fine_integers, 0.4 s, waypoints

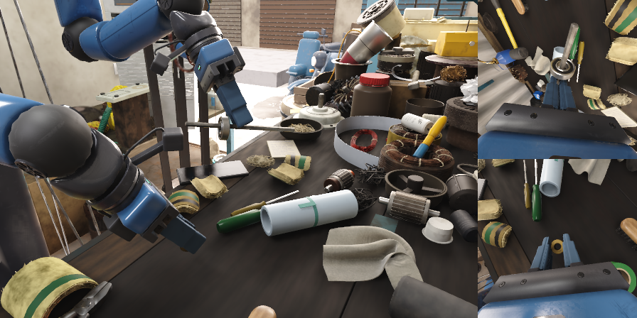R 551 12 57, 28 54 -79, 91 -41 4, 25. L 536 181 182, 56 -6 -82, -66 56 -50, 6. Camera 824 -274 362, -49 76 -43, 84 54 -1
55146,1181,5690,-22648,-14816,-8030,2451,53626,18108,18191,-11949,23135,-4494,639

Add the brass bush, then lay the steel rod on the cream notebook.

51487,2771,10527,-17882,-16978,-12327,0,53590,18023,18241,-11892,23088,-4424,0
